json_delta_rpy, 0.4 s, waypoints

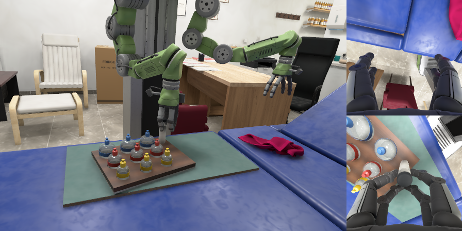R 365 -166 802, 0 -1 -100, -69 72 0, 20, tips 18 -17 146, 18 19 146, -18 5 146, -18 -5 146. L 376 469 886, 0 0 -100, 0 -100 0, 126, tips 18 74 147, 18 -74 147, -18 -74 147, -18 74 147. Base. Camera 1024 -590 1134, -78 53 -34, 54 84 7

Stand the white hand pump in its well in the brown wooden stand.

{"right": {"position": {"x": 0.0, "y": 0.1, "z": 1.2}, "grip": 0.20, "thumb": {"thumb_x": 0.0, "thumb_y": -3.5, "thumb_z": -0.4}, "index": {"index_x": 0.0, "index_y": 2.5, "index_z": 0.4}, "middle": {"middle_x": 0.0, "middle_y": 3.7, "middle_z": -0.1}, "ring": {"ring_x": 0.0, "ring_y": -3.7, "ring_z": -0.1}}, "left": {"position": {"x": 0.0, "y": 0.0, "z": -0.1}}, "base": {"forward": 0.0, "left": -0.1, "turn_left": 0.0}}
